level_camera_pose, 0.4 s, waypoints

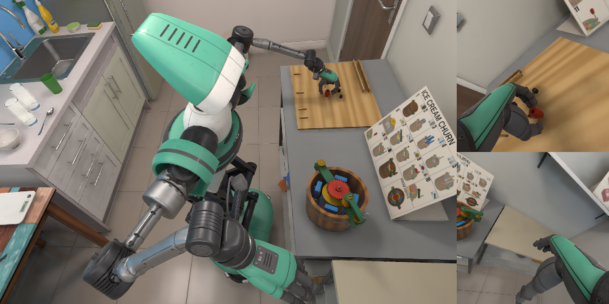R 21 573 126, 0 100 0, 94 0 -33, 96, tips 15 -12 123, 21 106 124, 4 106 125, -13 107 122, -28 104 102. L 387 965 1061, 1 100 0, -100 1 8, 38, tips 15 -20 124, 24 -73 125, 6 -73 125, -10 -40 66, -21 -39 60. Base. Camera 1004, -10 80 60, 99 13 0
R505643282500600500594500467096t500500500i500500500m500500500r500500500l500500500 L597741515501600500400501508038t500500500i500500500m500500500r500500500l500500500 B500500500

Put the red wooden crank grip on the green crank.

L597741515501600500400501508023t500492500i500507500m500509500r500500499
